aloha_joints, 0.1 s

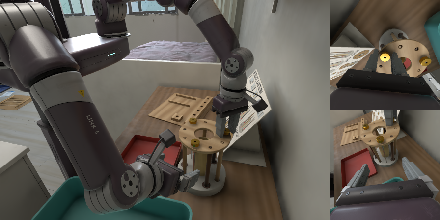R joints 13 59 58 28 -118 -67 -142, 508 -109 226, 5 82 -57, 100 -7 -1, 94. L joints -10 68 16 53 0 44 154, 573 102 224, -1 0 -100, -58 -81 1, 38. Torso joints 916. Base. Camera 666 -402 598, -46 72 -52, 86 51 -4
[-0.167, 1.183, 0.280, 0.920, 0.002, 0.767, 2.689, 0.40, 0.233, 1.035, 1.013, 0.483, -2.067, -1.173, -2.474, 1.00, 0.916, 0.000, 0.000, 0.000]

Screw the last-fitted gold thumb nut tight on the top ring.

[-0.169, 1.177, 0.285, 0.926, -0.007, 0.755, 2.918, 0.04, 0.233, 1.035, 1.013, 0.483, -2.067, -1.173, -2.473, 1.00, 0.915, 0.000, 0.000, 0.000]
